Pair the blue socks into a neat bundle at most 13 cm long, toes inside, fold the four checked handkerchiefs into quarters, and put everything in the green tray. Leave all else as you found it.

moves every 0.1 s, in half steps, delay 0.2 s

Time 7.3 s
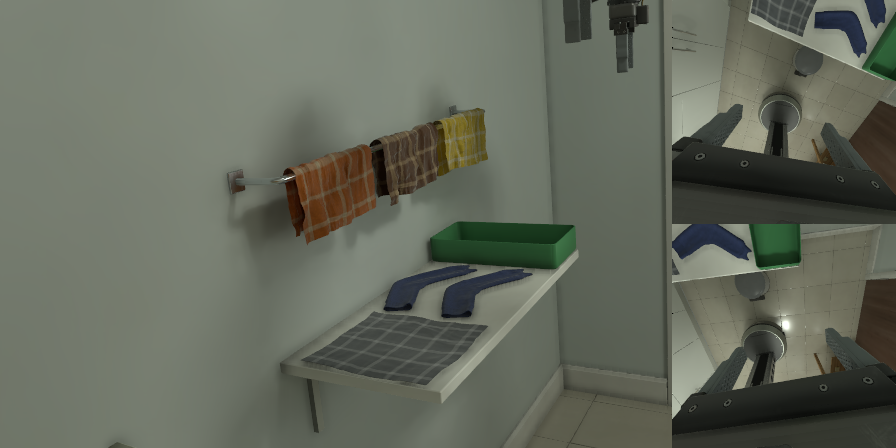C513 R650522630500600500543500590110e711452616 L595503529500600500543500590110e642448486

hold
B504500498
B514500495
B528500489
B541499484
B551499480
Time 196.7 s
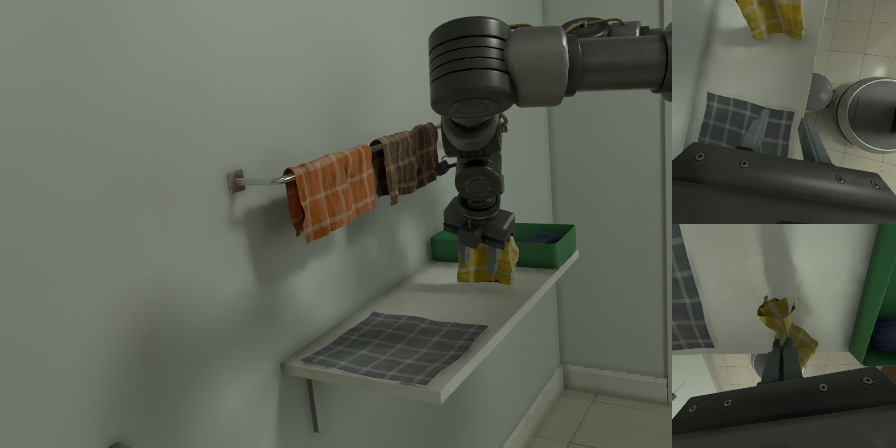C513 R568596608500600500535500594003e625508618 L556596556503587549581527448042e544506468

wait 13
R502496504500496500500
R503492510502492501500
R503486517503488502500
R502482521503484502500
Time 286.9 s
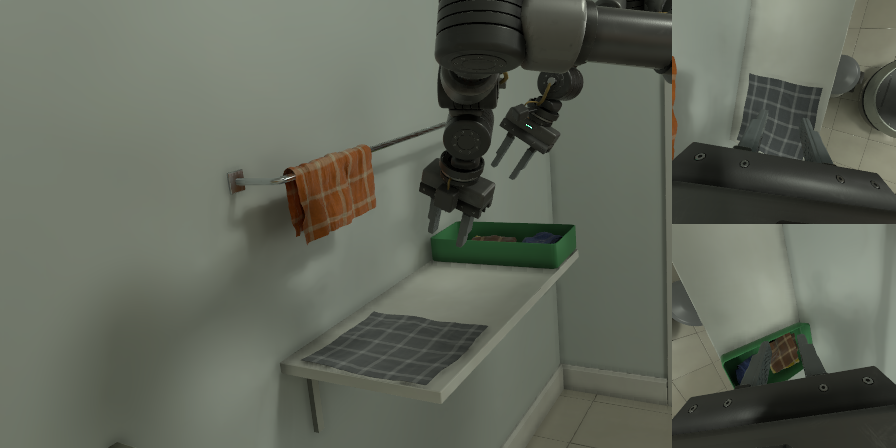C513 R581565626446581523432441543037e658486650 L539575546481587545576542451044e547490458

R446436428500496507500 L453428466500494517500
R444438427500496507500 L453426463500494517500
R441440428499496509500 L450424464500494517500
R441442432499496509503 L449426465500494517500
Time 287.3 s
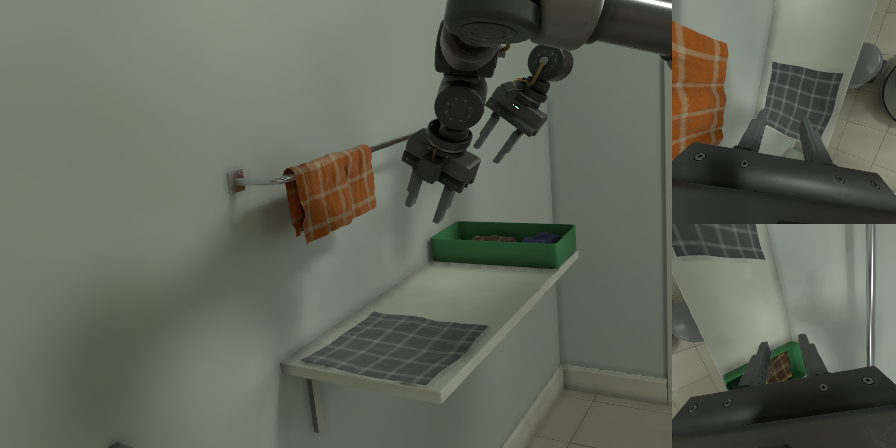C513 R570552611441578521434438542040e649478638 L530560539468584544573551454044e551483450

R439446434499496509500 L448430470500496517500e520470470
R438450432500496507500 L448434472500494517503
R438458432500496507500e464482437 L448442477499494514500
R434464435498496506500e464488437 L446450478499494514500
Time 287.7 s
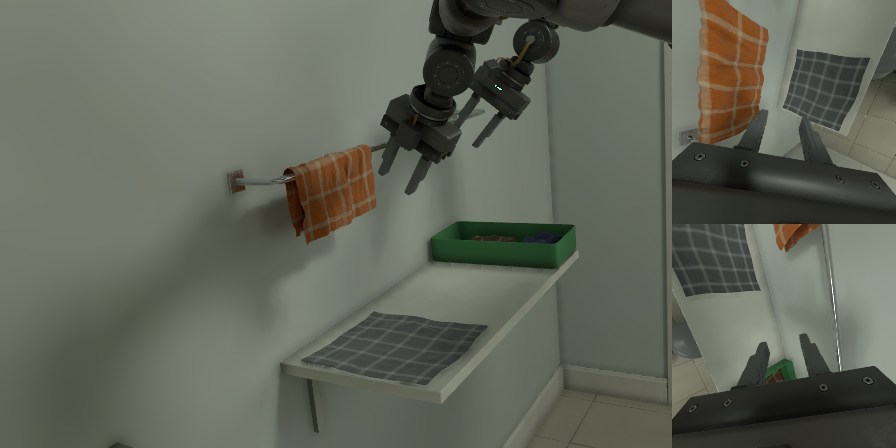C513 R557541597436574519436435541043e641473626 L519546532457580542568560457044e555477443

R429468438498496506500e463498436 L443458483501494513500
R421472442500496507503e462504430 L441460489501494513500
R416476449500496507500e461510427 L436466496500496510500
R410478454500496507500e461516425 L436468500500496510500
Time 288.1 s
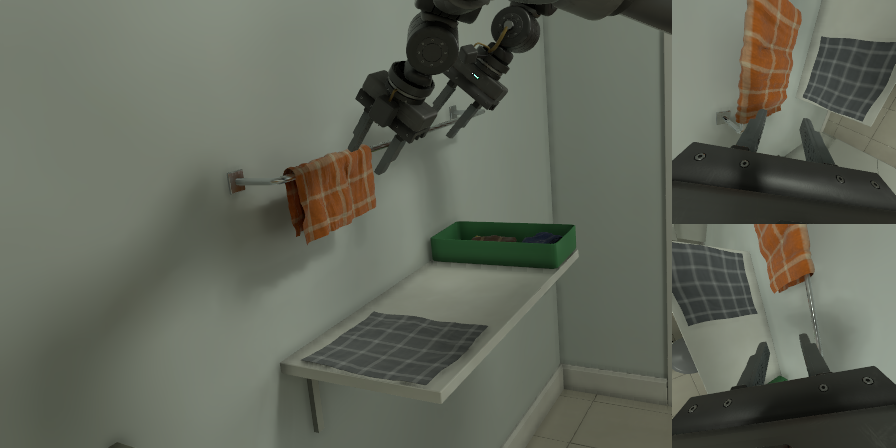C513 R542534584433572517438432539044e633472612 L507536528448575541564566459047e556475441

R415482460e464520424 L439474502500496510500
R426488469501498506500e469522430 L448480504500496510500
R445492477 L460488503500496507500
R463494486499498504500 L473492503
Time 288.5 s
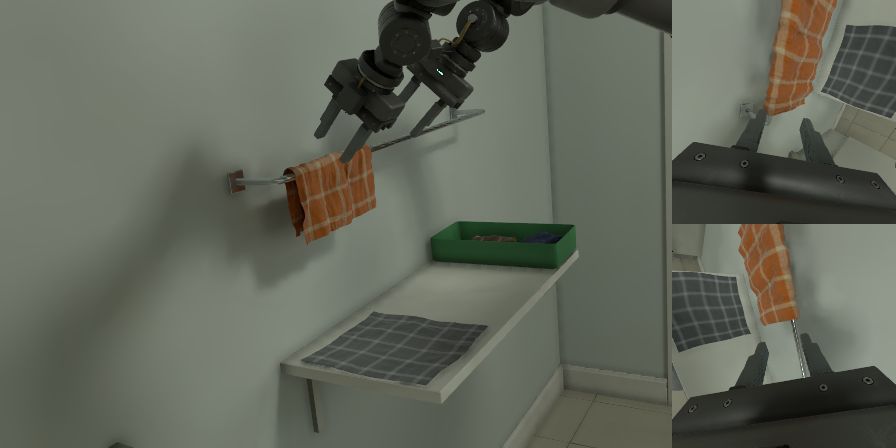C513 R525531575430570515439431538046e626476596 L495531529443572539560570461047e556475444

R482496494 L488494503500498503500
R494498501
hold
hold
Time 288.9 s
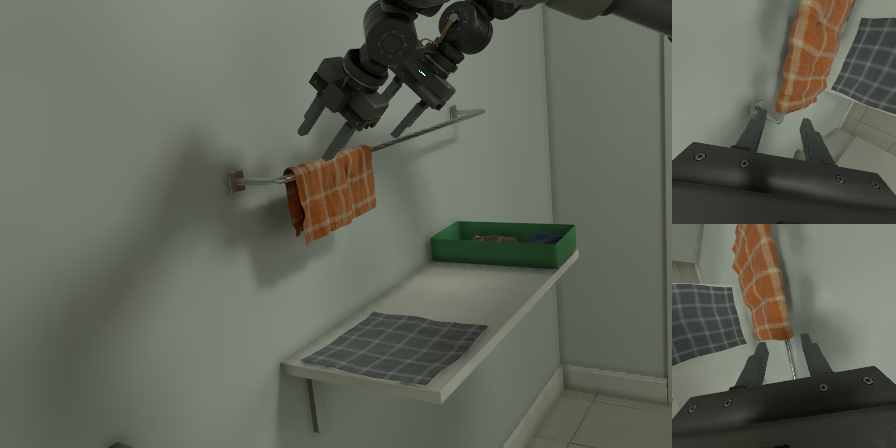C513 R520530573429569514440430538046e624478592 L491530529441571538560571462047e555475446

hold
R494506501500502500500 L496506502
R487512501 L492512507
R478520504 L485522514
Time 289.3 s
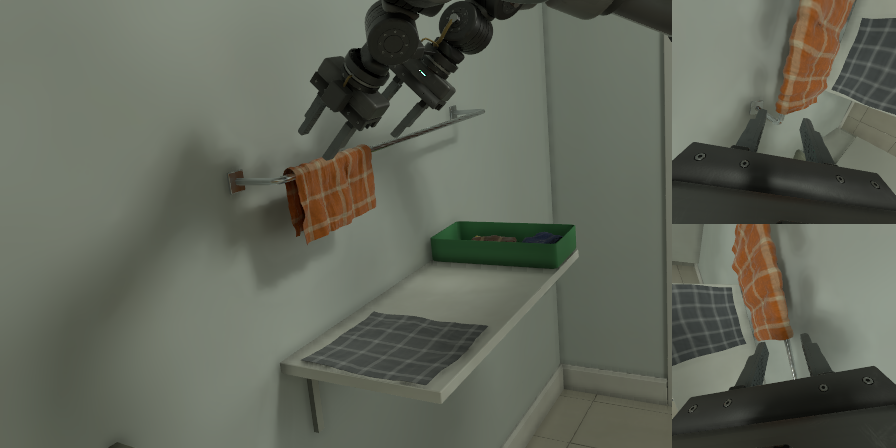C513 R520530574429568515440429538046e624478591 L491530529440570538559571462047e555475446

R473526507 L478528516
R470530508502500501500 L475532517
R468532506 L475530517
R474524506 L479526515
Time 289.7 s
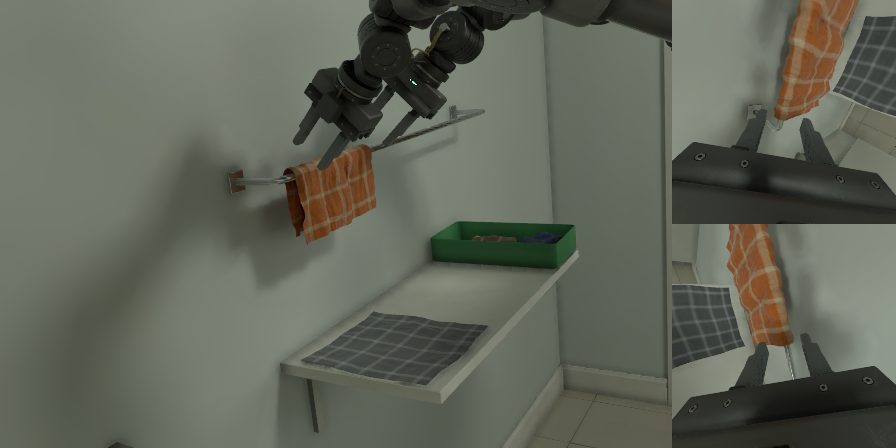C513 R514535574429568515440429538046e621484587 L487536532441571538559571462047e553478450

R475512497500498503500e486536478 L483520513
R480508497500500503497e485554484 L485518511500500500497
R481508496499498504500e482566497 L486516509500500500496
R486512505499500502500e487566508 L486516509
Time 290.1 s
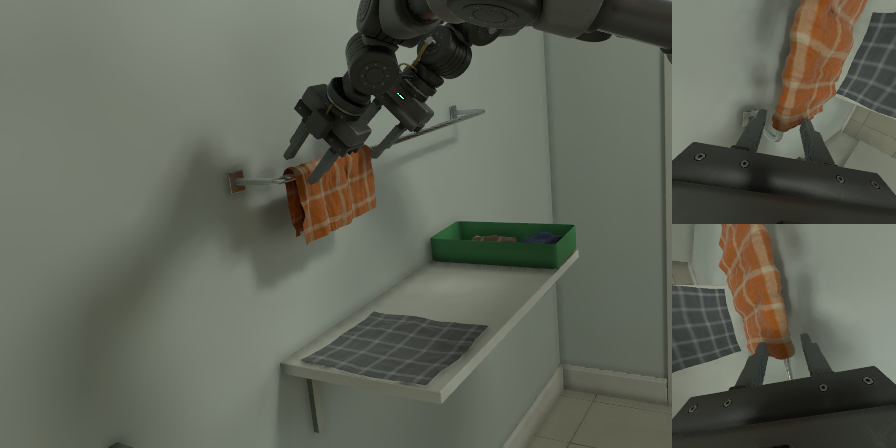C513 R509539574427567515441428538046e618492582 L483540535441571538560571462047e551481453

R494516515500502497497e491556513 L489514509500500500497
R499514514501502496500e493542512 L492510507
R498502506501500498497e499526509 L496504505500500500497
R497494500e499514504
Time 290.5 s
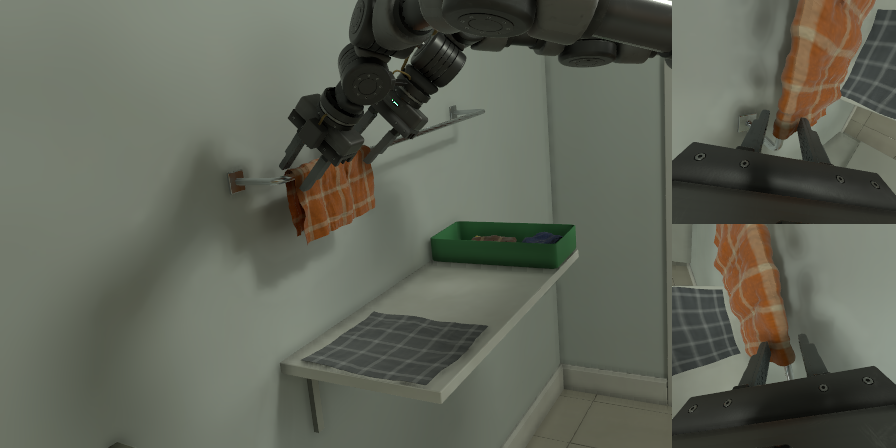C513 R507542576429568515441429538040e616502583 L480543536441571538560571462040e550483455

R498494499500500500497e499510502 L501500498500500500497
hold
R500500500500500500497 L500500500500500500497
R499498502
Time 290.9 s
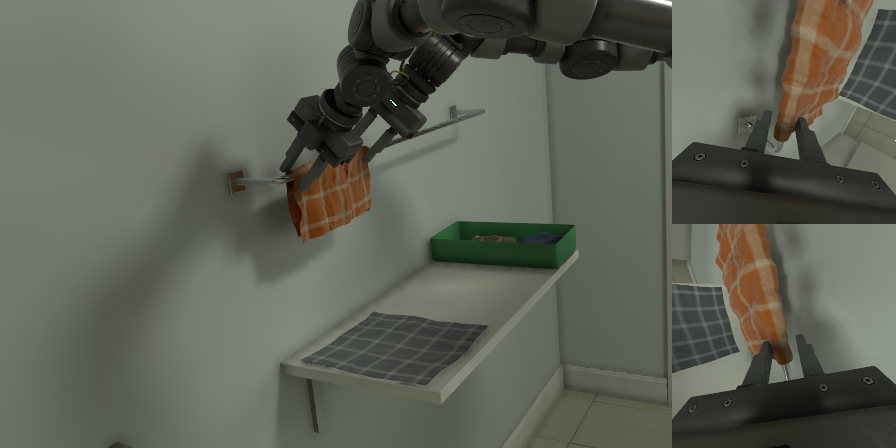C513 R507541576429569515440430538034e616506584 L480544536441571538560571462034e550483456

R500498500499500502497 L502498501500500500497
hold
R500500500500500500497 L502500501500500500497
L500500500
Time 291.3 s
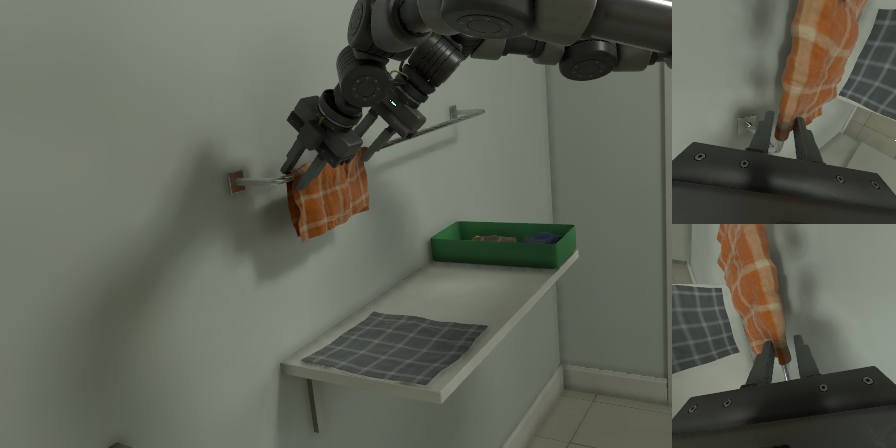C513 R507541576429568515441429538028e616506585 L480544537441571538560571462028e550483456

R500500500500500500497 L500500500500500500497
hold
hold
L502500501500500500497
